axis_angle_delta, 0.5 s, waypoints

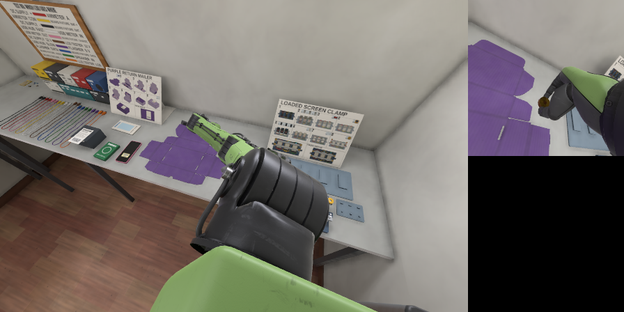R 431 -637 127, 0 0 -100, -17 -99 0, 12, tips 15 28 124, 15 65 125, 7 45 63, -10 42 56. Base. Head -68 53. Camera 79 -70 830, 22 -56 -79, -93 -37 0

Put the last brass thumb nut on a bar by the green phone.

position: -0.1 -0.1 0.1; gripper: 0.0; thumb: 0.1 0.9 -0.2; index: 0.1 -0.8 -0.2; middle: 0.0 0.0 0.0; ring: 0.0 0.0 0.0
base: 0.5 0.0 -8.6
head: 0.1 0.0
